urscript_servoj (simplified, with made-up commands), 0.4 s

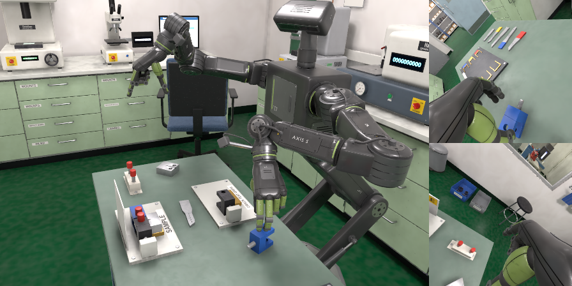R joints 99 17 -62 81 -120 103 -126, 561 -53 309, 0 0 -100, 100 0 0, 72, tips 15 -12 123, 15 105 124, 6 43 75, -10 40 66, -21 39 60. L joints 72 75 -71 129 56 -115 120, 371 399 92, 0 0 -100, -26 -97 0, 58, tips 15 -10 124, 24 -83 125, 7 -83 125, -10 -40 66, -21 -40 60. Torso joints 336. Base. Camera 729 1055 611, -31 -86 -40, -94 33 2
right: servoj([1.7244, 0.2891, -1.0751, 1.4195, -2.1008, 1.8028, -2.1941])
right: rq_move(65)
right: set_thumb([0.015, -0.012, 0.123])
right: set_index([0.015, 0.105, 0.124])
right: set_middle([0.006, 0.043, 0.075])
right: set_ring([-0.010, 0.040, 0.066])
right: set_little([-0.021, 0.039, 0.060])
left: servoj([1.2593, 1.3139, -1.2432, 2.2524, 0.9752, -2.0117, 2.0904])
left: rq_move(100)
left: set_thumb([0.015, -0.010, 0.124])
left: set_index([0.024, -0.083, 0.125])
left: set_middle([0.007, -0.083, 0.125])
left: set_ring([-0.010, -0.040, 0.066])
left: set_little([-0.021, -0.040, 0.060])
set_torso([0.336])
set_base([0.000, 0.000, 0.0000])

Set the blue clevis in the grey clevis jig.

right: servoj([1.7255, 0.2886, -1.0741, 1.4177, -2.1005, 1.8036, -2.1953])
right: set_index([0.015, 0.106, 0.124])
right: set_middle([0.006, 0.044, 0.075])
left: servoj([1.7451, 1.2152, -1.8091, 2.1175, 1.2061, -2.0133, 2.4843])
left: set_little([-0.021, -0.040, 0.059])
set_torso([0.334])
set_base([0.000, 0.000, 0.0002])
